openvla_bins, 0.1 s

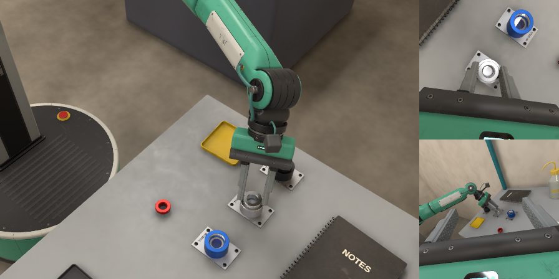R -329 -15 678, 99 2 12, 4 90 -44, 110. L 82 105 951, -14 92 37, -97 -20 12, 35. Camera 845, 4 -63 -77

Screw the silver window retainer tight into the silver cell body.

128 128 128 128 128 128 255 128 128 128 128 128 128 69
